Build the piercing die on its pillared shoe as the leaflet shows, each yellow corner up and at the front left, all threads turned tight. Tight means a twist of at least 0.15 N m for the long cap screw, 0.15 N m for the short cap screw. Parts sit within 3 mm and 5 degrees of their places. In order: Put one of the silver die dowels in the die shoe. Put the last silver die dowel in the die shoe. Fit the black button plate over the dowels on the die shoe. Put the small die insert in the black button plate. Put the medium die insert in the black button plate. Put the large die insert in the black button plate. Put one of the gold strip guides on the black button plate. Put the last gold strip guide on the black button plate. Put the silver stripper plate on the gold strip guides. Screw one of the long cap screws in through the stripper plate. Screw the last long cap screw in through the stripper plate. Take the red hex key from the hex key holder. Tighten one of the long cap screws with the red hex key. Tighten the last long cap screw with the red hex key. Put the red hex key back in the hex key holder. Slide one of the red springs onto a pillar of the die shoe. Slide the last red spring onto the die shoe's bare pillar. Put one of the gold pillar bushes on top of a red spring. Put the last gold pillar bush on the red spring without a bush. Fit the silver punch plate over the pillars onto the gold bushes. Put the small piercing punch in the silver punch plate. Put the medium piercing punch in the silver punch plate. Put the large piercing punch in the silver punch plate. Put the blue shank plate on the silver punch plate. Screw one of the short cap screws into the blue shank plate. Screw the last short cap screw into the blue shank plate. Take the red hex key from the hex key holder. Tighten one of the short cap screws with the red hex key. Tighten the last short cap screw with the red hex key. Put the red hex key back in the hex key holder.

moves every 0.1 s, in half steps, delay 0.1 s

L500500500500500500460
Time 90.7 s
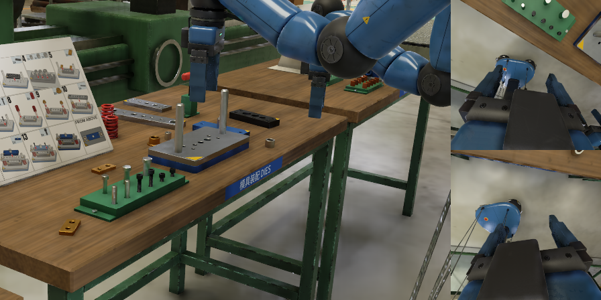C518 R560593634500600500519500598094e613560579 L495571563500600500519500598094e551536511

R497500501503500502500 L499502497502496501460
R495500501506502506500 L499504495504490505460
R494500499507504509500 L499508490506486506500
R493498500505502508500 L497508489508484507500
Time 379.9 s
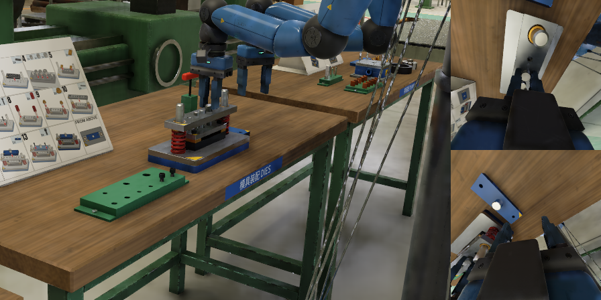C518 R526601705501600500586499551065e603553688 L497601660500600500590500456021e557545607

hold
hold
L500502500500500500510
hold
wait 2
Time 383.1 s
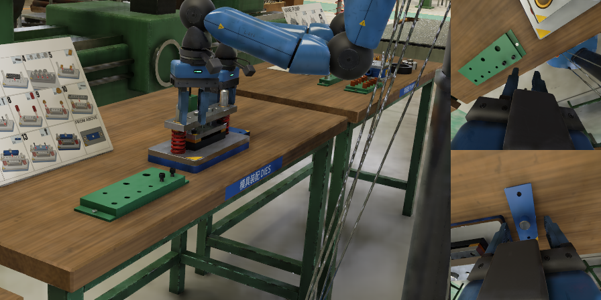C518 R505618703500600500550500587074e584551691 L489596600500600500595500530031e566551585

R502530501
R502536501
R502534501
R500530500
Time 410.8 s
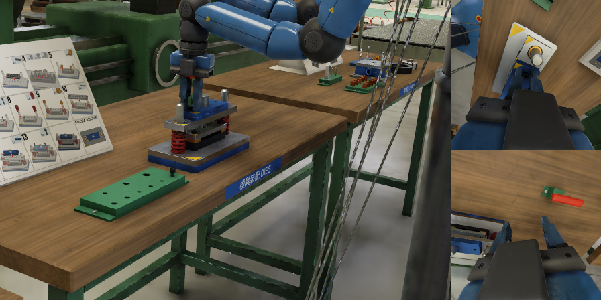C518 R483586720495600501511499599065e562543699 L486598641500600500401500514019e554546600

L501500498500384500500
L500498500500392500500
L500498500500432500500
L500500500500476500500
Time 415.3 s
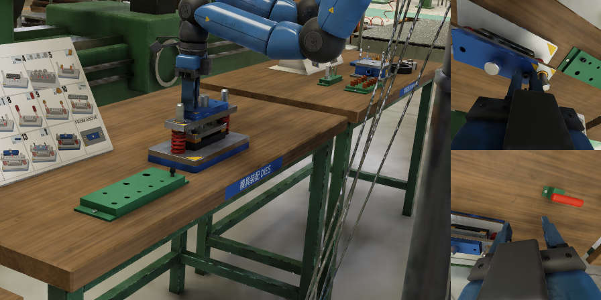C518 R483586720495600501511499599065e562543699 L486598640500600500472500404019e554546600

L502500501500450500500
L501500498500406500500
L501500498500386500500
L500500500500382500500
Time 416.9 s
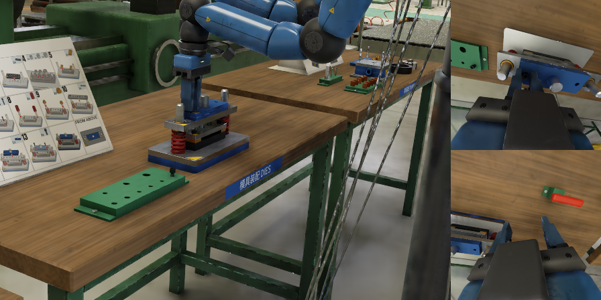C518 R483586720495600501511499599065e562543699 L486598640500600500536500593019e555546600

L500500500501382498500
L500500500500382500500
L500500500500384500500
L502498501500384500500
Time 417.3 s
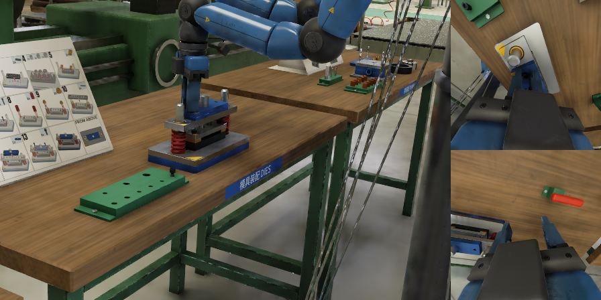C518 R483586720495600501511499599065e562543699 L486598640500600500449500586019e554546600

L502498501500382500500
L500500500500382500500
L501500498500382500500
L501500498500382500500
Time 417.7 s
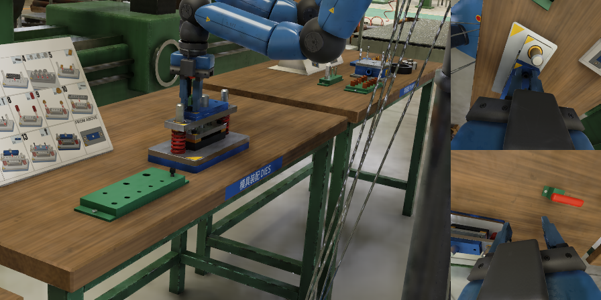C518 R483586720495600501511499599065e562543699 L486598641500600500401500514019e554546600

L500500500500384500500
L500498500500392500500
L500498500500432500500
L500500500500476500500
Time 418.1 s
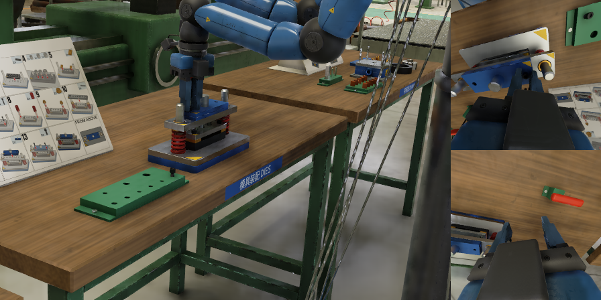C518 R483586720495600501511499599065e562543699 L486598640500600500425500433019e554546600

hold
hold
L500498500500502500481
hold
hold
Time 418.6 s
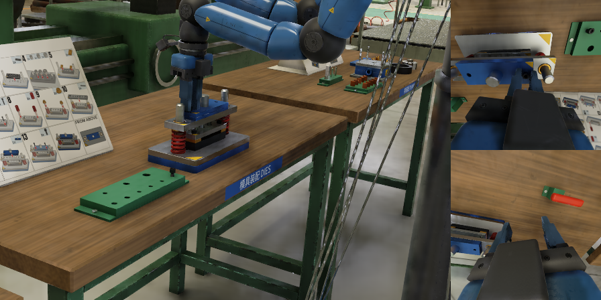C518 R483586720495600501511499599065e562543699 L486598640500600500433500426019e554546600

hold
L502500501500508500500
L502500501500548500500
L502500501500594500500
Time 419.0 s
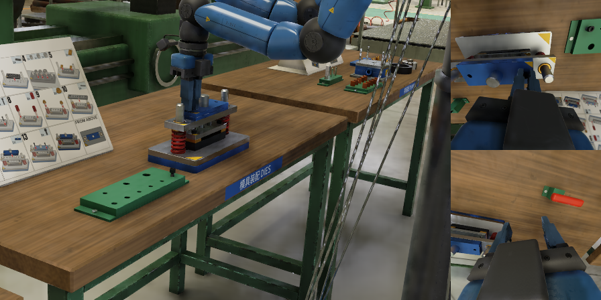C518 R483586720495600502511499599065e562543699 L486598640500600500427500431012e554546600

L501500498500614500500
L501500498500616500500
L500500500500616500500
L500500500500618500500
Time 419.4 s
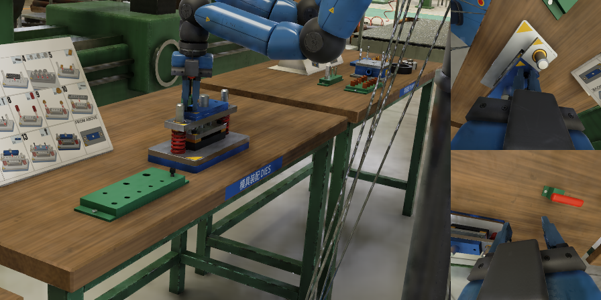C518 R483586720495600501511499599065e562543699 L486598640500600500400500509012e554546600

L500500500500618500500
L500500500500618500500
L500500500500618500500
L500500500500618500500
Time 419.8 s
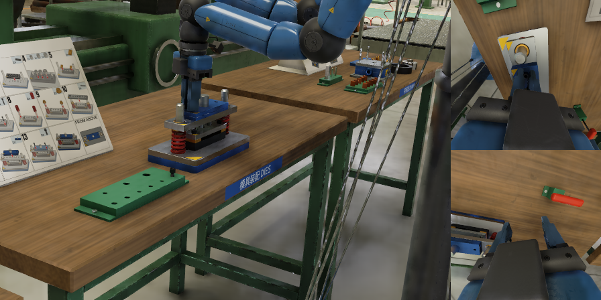C518 R483586720495600502511499599065e562543699 L486598640500600500446500584012e554546600

L500500500500616500500
L500500500500616500500
L500500500500618500500
L500500500500618500500
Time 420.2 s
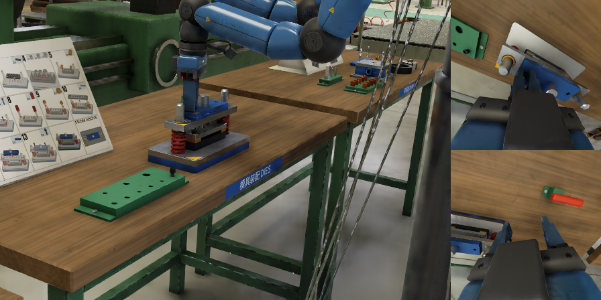C518 R483586720495600502511499599065e562543699 L486598640500600500531500595012e554546600

L500500500500618500500
L500500500500618500500
L500500500500618500500
L502500501500618500500
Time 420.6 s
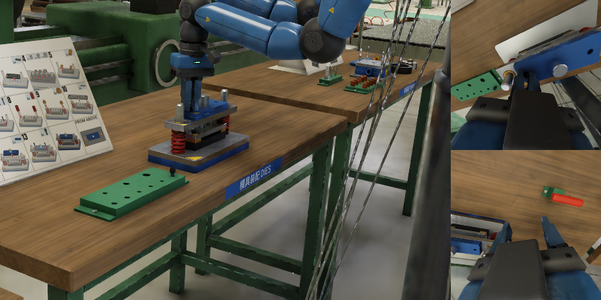C518 R483586720495600502511499599065e562543699 L486598640500600500594500535012e554546600

L502500501500616500500
L502500501500616500500
L502500501500618500500
L502500501500618500500
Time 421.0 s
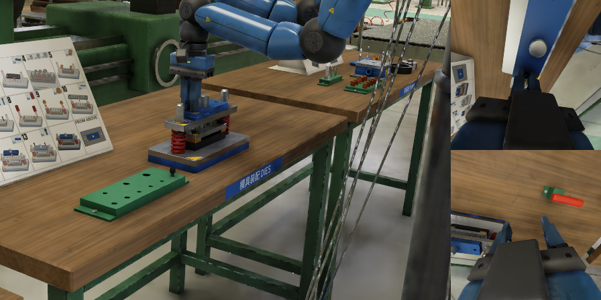C518 R483586720495600502511499599065e562543699 L486598640500600500586500449012e555546600

L502500501500618500500
L502500501500618500500
L502500501500616500500
L502500501500608500500
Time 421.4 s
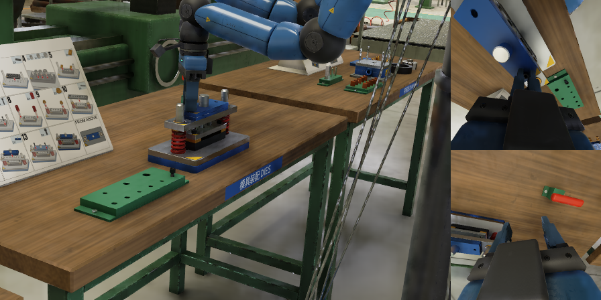C518 R483586720495600502511499599065e562543699 L486598640499600500513500401012e555546600

L502500501500568500500
L502500501500524500500
hold
hold
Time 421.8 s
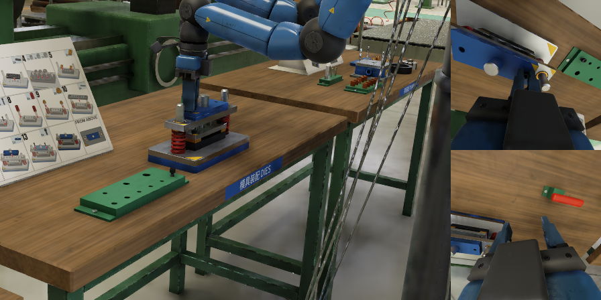C518 R483586720495600502511499599065e562543699 L486598640499600500472500404012e555546600

L502500501500500500510
hold
hold
hold
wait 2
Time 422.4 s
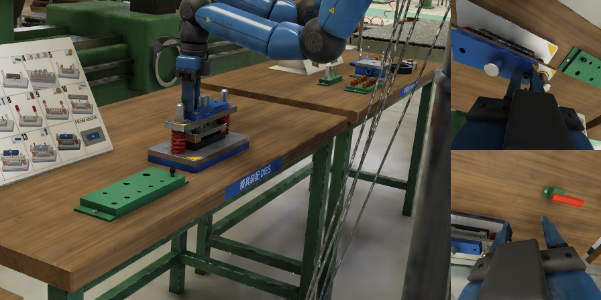C518 R483586720495600502511499599065e562543699 L486599641499600500471500404022e555546600

hold
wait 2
L501488498
L501474498500498500500
L499460495500490500500
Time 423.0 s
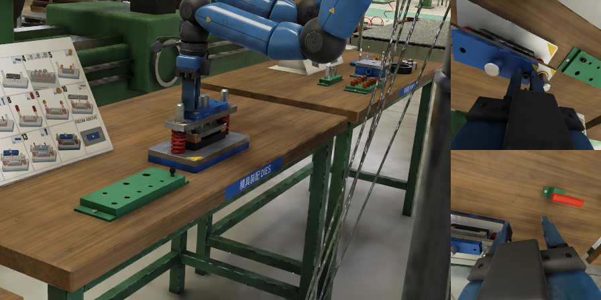C518 R483586720495600502511499599065e562543699 L486598640499600500472500404022e555546600

L497452489500478500500
L498462480502454501500
L497478473502432501500
L496490467502420501500
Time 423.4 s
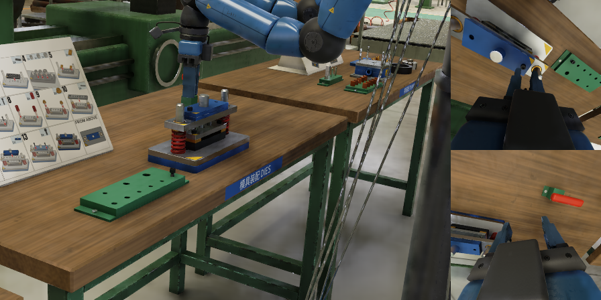C518 R483586720495600501511499599065e562543699 L485589638499600501491501400022e554546599

L495496465502414501503
L495500465503412499500
L494502466503414499500
L497506466501414498500
